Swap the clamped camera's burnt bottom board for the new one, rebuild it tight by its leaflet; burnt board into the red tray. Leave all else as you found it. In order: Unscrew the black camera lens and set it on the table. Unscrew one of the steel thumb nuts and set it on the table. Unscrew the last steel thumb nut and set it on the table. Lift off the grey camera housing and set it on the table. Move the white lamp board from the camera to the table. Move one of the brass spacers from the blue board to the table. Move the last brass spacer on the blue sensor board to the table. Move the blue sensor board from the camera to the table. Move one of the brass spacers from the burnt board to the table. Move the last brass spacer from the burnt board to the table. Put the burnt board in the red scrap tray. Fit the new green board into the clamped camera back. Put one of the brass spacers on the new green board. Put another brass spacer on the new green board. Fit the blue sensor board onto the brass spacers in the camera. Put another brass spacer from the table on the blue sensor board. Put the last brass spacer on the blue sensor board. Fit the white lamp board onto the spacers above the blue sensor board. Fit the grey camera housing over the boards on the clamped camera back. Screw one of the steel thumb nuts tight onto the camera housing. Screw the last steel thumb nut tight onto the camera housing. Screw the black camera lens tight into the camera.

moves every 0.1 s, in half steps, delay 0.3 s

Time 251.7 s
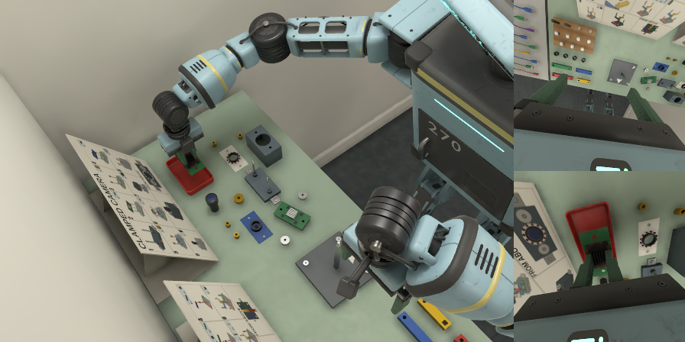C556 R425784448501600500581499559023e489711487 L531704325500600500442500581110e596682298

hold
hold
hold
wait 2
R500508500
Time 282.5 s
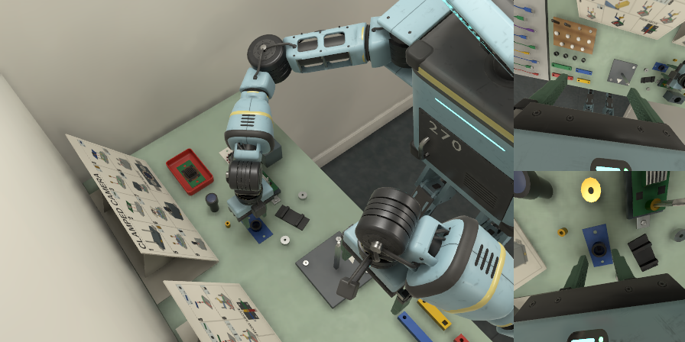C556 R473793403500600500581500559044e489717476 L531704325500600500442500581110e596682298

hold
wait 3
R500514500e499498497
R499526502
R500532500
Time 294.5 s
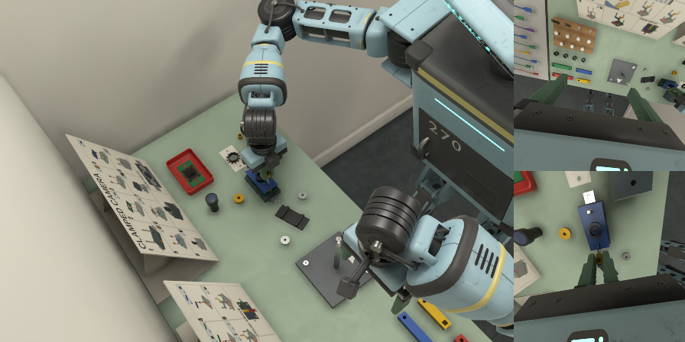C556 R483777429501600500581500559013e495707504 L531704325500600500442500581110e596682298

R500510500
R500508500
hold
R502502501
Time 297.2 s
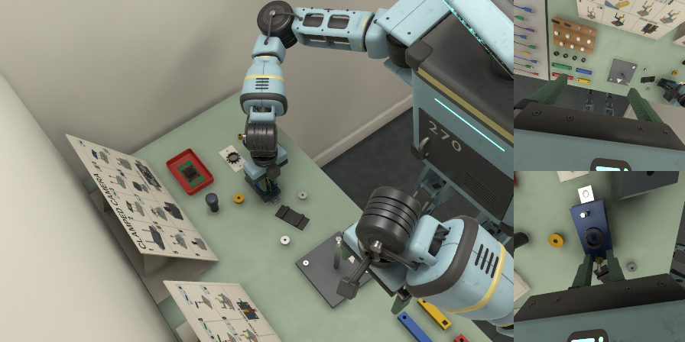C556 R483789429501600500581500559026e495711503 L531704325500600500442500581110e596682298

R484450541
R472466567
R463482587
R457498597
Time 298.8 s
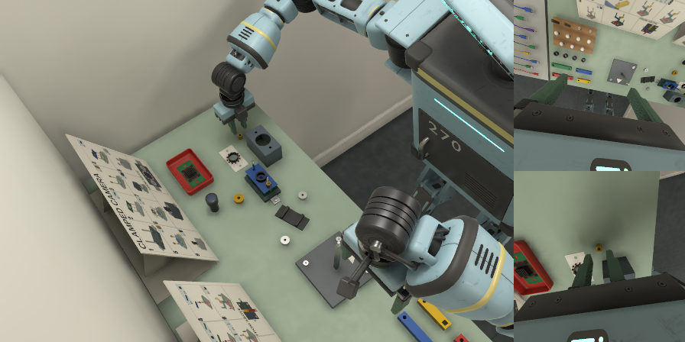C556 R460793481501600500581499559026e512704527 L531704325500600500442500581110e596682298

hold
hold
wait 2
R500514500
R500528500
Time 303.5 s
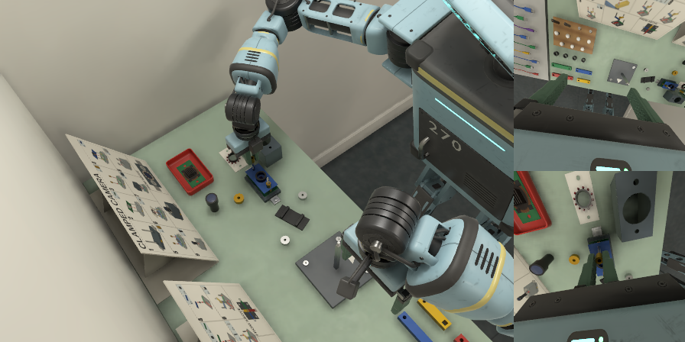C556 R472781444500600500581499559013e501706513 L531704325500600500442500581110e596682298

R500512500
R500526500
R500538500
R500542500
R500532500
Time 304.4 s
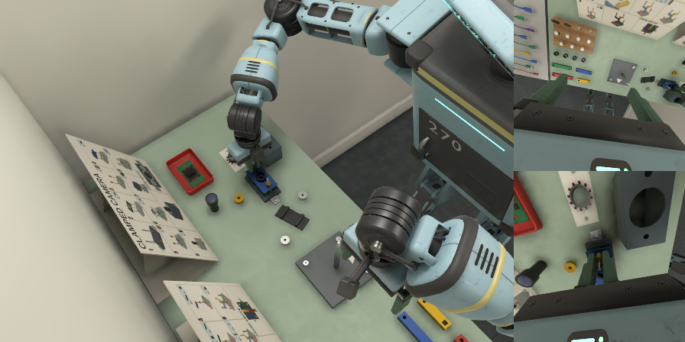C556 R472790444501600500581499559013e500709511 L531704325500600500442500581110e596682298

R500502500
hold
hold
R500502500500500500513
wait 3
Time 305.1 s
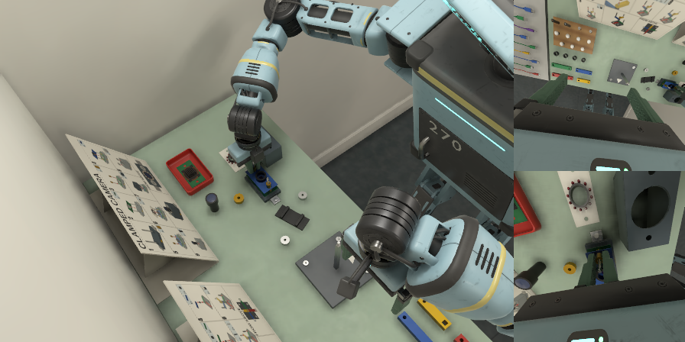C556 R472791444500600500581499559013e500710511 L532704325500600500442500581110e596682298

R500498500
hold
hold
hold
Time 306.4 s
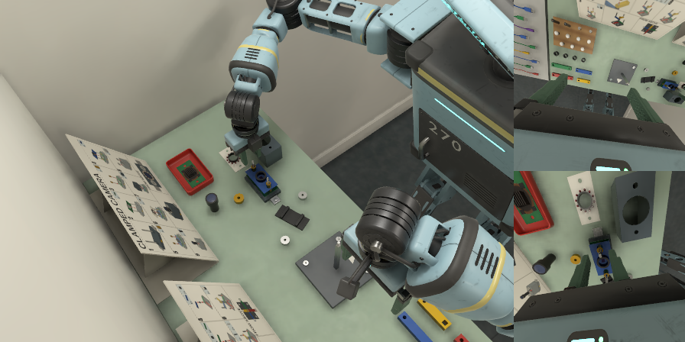C556 R469777447500600500581500559044e502705515 L532704325500600500442500581110e596682298

R450568552
R470560530
R489544513
R497522503
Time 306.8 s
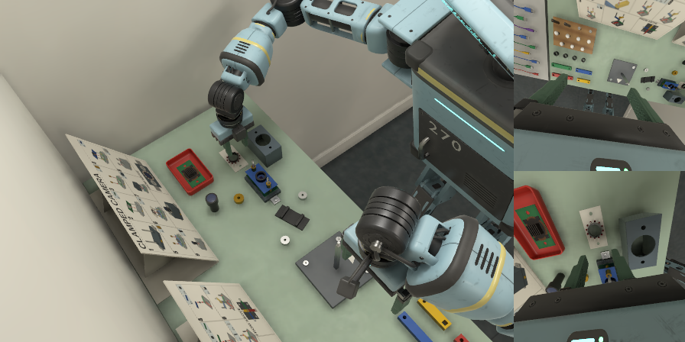C556 R458786459501600500581499559044e503707516 L531704325500600500442500581110e596682298

hold
hold
hold
hold
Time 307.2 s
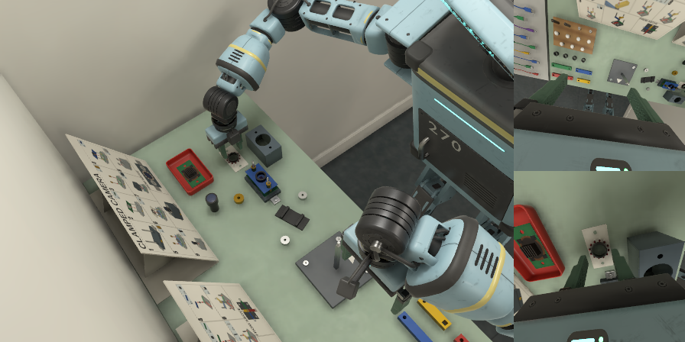C556 R455794462500600500581500559044e502709515 L531704325500600500442500581110e596682298

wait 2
R500514500
R500528500
R500532500
R500528500
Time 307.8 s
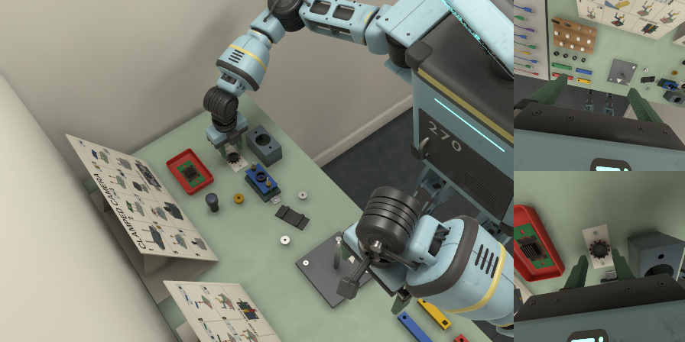C556 R455795462500600500581500559044e502709515 L532704325500600500442500581110e596682298

R502518501
R500506500
hold
R500500500500500500476
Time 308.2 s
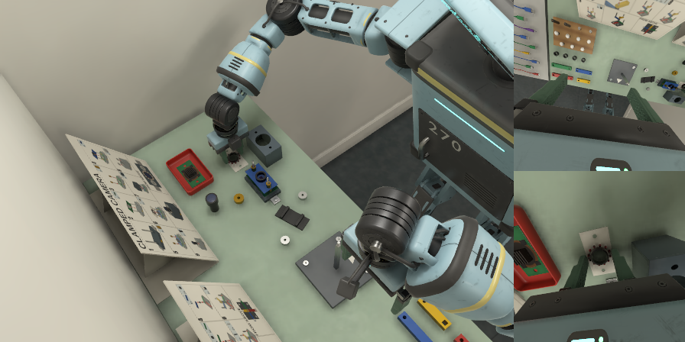C556 R455801462500600500581500559044e501711513 L531704325500600500442500581110e596682298

hold
hold
hold
hold
hold
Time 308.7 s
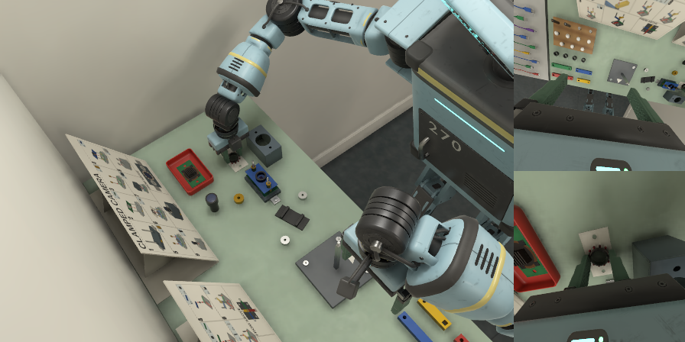C556 R455801462500600500581500559032e501711513 L531704325500600500442500581110e596682298

R500486500
R500468500
R503442497
R506420494e507470515
R514412484
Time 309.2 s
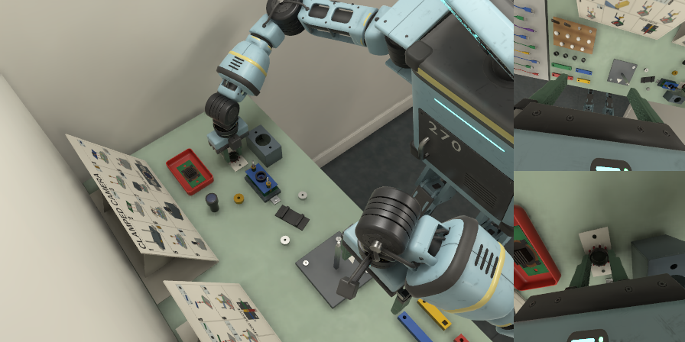C556 R455798462500600500581500559032e502710514 L531704325500600500442500581110e596682298

R524410473
R538422458
R547434444
R555458434
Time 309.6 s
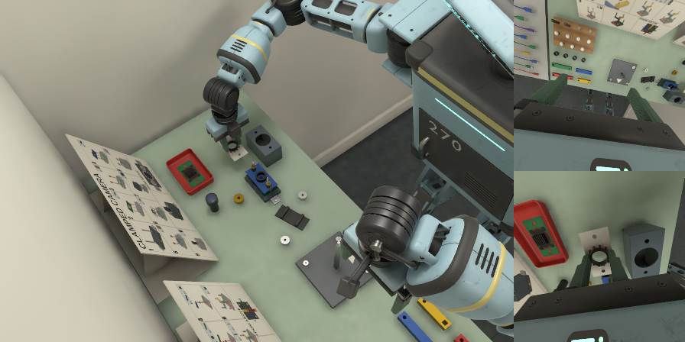C556 R459777457500600500581500559032e504704518 L531704325500600500442500581110e596682298

R561482428
R556512433
R547534444
R529538466498500499500
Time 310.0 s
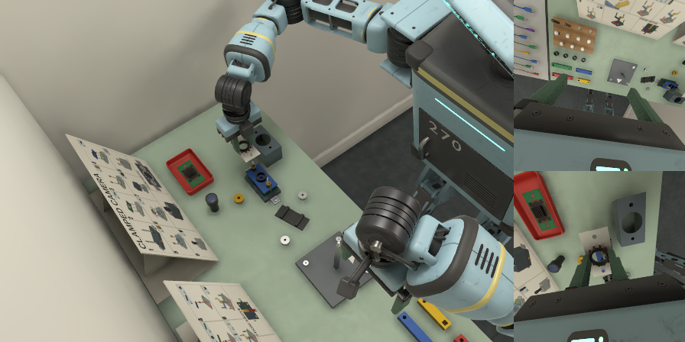C556 R470769445500600500581500559032e501703514 L531704325500600500442500581110e596682298

R514532484
R504518495
hold
hold
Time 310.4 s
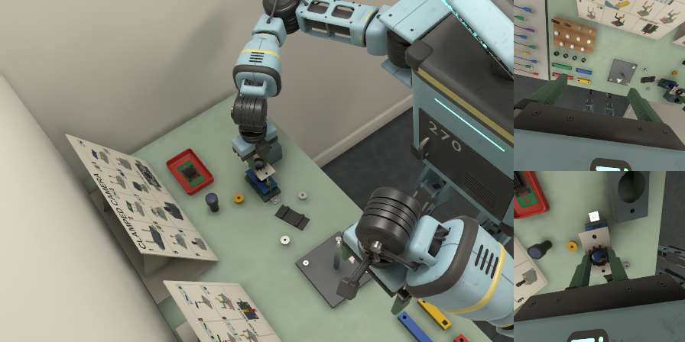C556 R477776437500600500581500559032e498706509 L531704325500600500442500581110e596682298

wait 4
R500504500
R500510500e498498495
R500512500e497496497
R500508500
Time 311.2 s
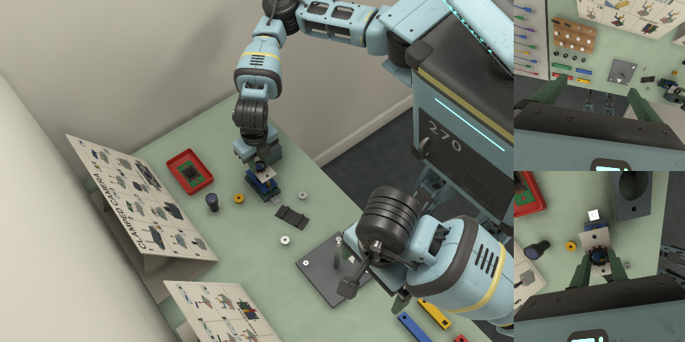C556 R477777436500600500581500559032e498707509 L531704325500600500442500581110e596682298

R500508500
R500506500
R500506500
hold
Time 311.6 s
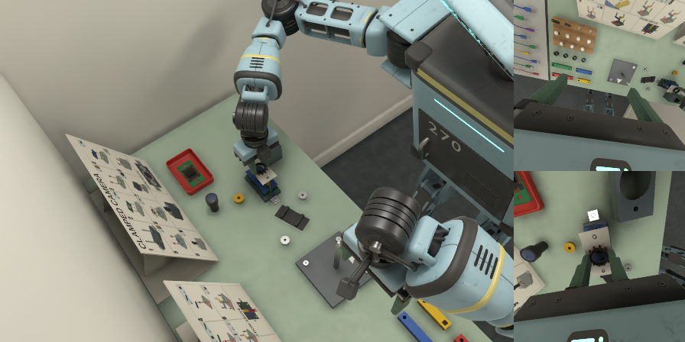C556 R477779436500600500581500559032e498706509 L531704325500600500442500581110e596682298

hold
hold
R500518500
R500534500
R500530500
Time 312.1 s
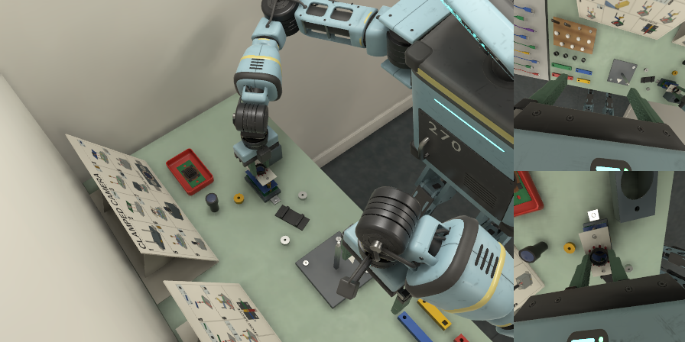C556 R477780436500600500581500559032e498707509 L531704325500600500442500581110e596682298

R500518500
hold
hold
hold
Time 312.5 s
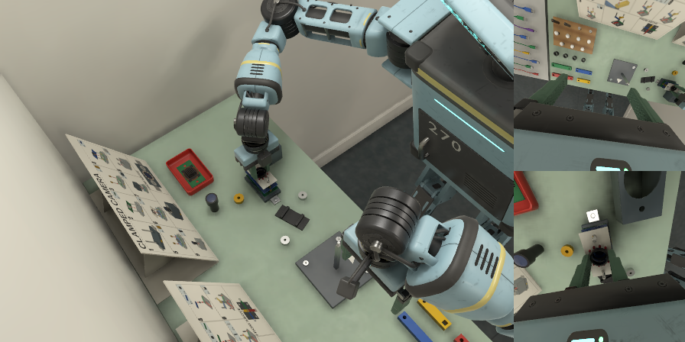C556 R477786436500600500581500559032e497709508 L531704325500600500442500581110e596682298

R500502500500500500512
hold
R500500500
hold
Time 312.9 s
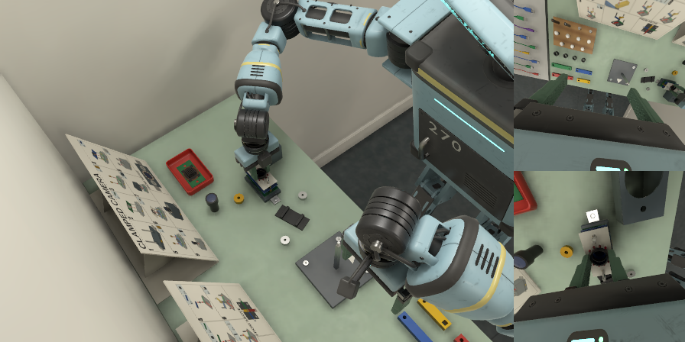C556 R477786436500600500581500559033e497709508 L531704325500600500442500581110e596682298

hold
hold
R500492500
R500482500
R500466500
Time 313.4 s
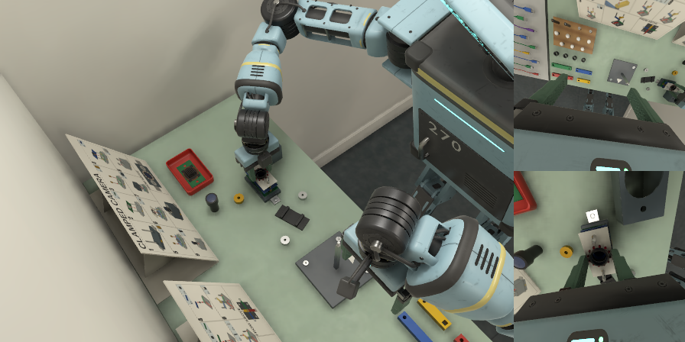C556 R477786436500600500581500559044e497709508 L531704325500600500442500581110e596682298

R501456504500500500528
R501452515
R501456532
R503468558
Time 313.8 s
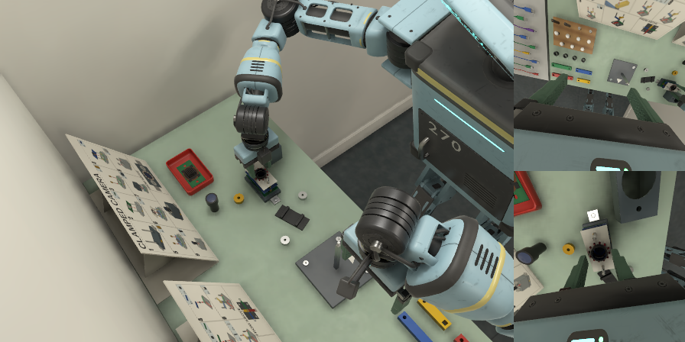C556 R477778437500600500581500559051e498707509 L531704325500600500442500581110e596682298

R506486580
R506504591
R505520589
R504538573
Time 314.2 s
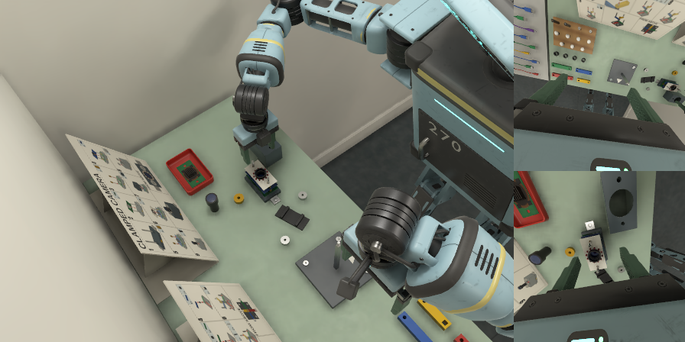C556 R478772449500600500581500559072e506703520 L531704325500600500442500581110e596682298

R504548556
R501544534
R500530513
R501516503502500501500
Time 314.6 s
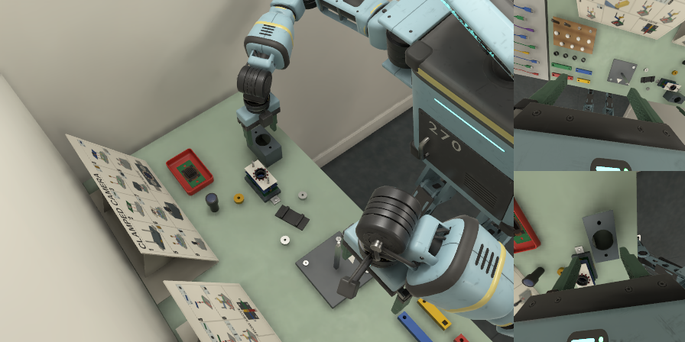C556 R479781466500600499581500559072e515702530 L531704325500600500442500581110e596682298

hold
R500500500
hold
hold
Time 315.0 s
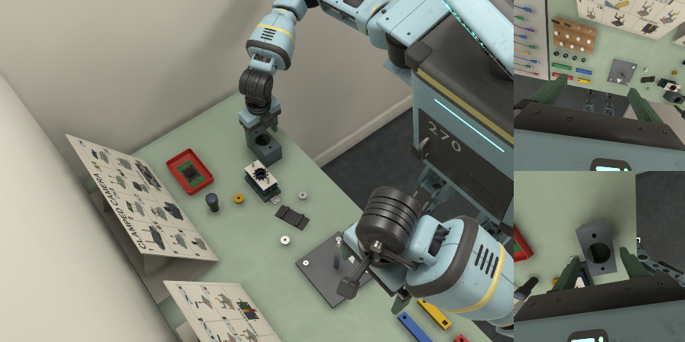C556 R479784467500600500581500559072e515702530 L531704325500600500442500581110e596682298

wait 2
R498518499
R498536499
R498544499
R500540500
R500524500
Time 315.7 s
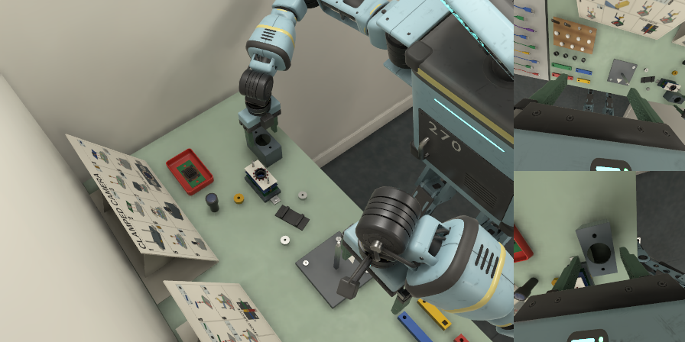C556 R479787467500600500581500559072e514703529 L532704325500600500442500581110e596682298

hold
hold
R500500500500500500473
hold
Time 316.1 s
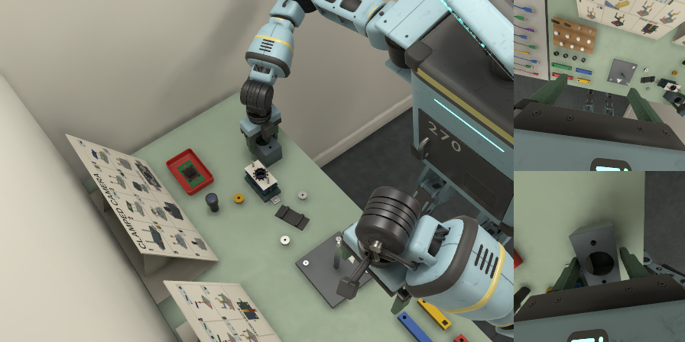C556 R479793467500600500581500559072e513704527 L531704325500600500442500581110e596682298

hold
hold
hold
hold
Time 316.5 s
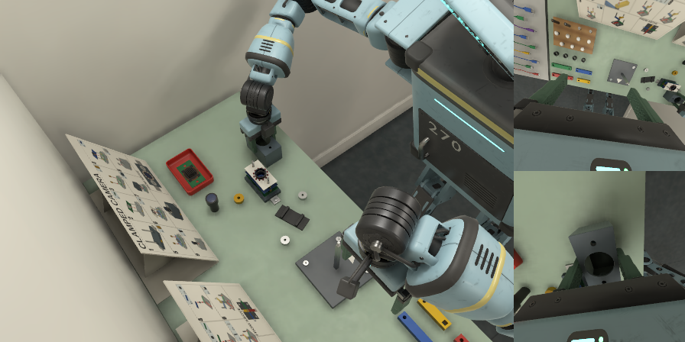C556 R479793467500600500581500559058e513704527 L531704325500600500442500581110e596682298

R500486500
R500468500
R501440498
R501416496
R499404491
R500400483
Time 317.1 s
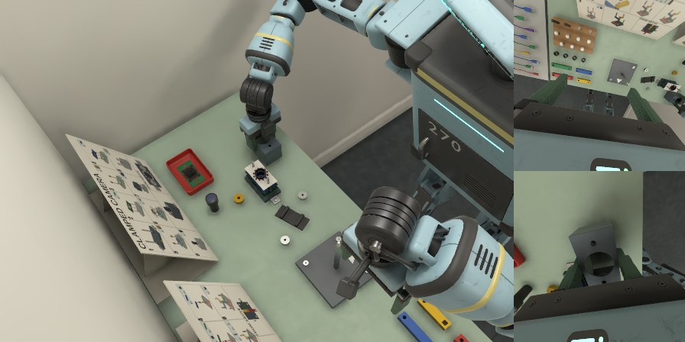C556 R479789467500600500581500559058e514703529 L531704325500600500442500581110e596682298

R499402472
R498406459
R498426440
R497448425e448494450
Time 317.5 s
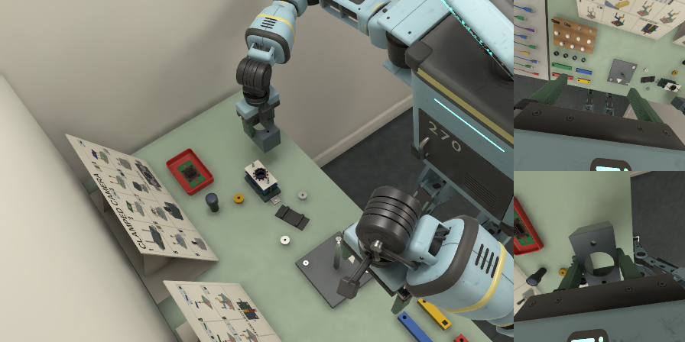C556 R479767464500600500581500559058e516700530 L531704325500600500442500581110e596682298

R495488418
R494522420
R498556434
R496570452498500499500
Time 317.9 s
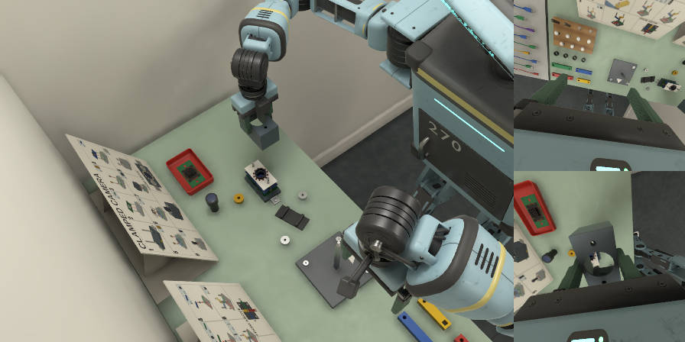C556 R478753450500600500581500559058e505699520 L531704325500600500442500581110e596682298

R499562474
R499540491
R501518498
hold
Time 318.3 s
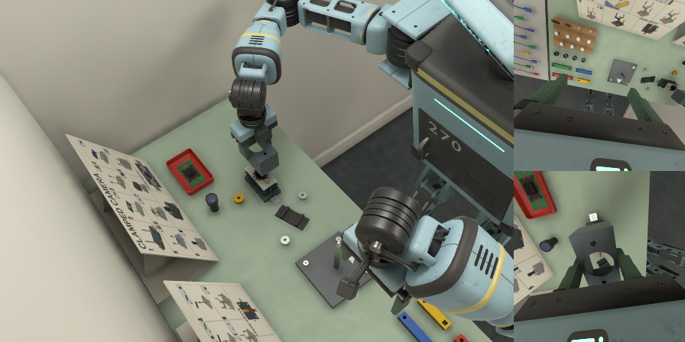C556 R477766437501600501581499559058e499703510 L531704325500600500442500581110e596682298

hold
hold
hold
hold
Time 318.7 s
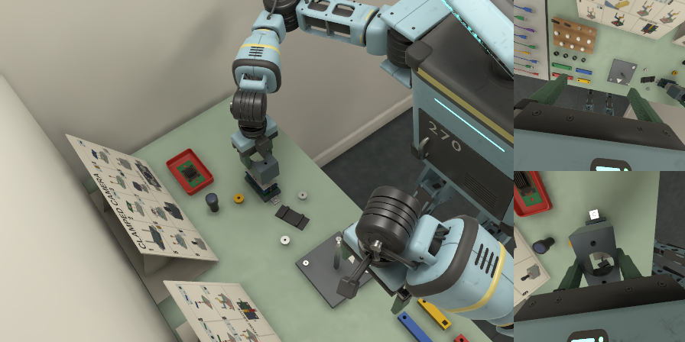C556 R477769436501600500581499559058e498704510 L531704325500600500442500581110e596682298

hold
R499510502
R499522502
R500530500
R498532499
R500530500
R502526501
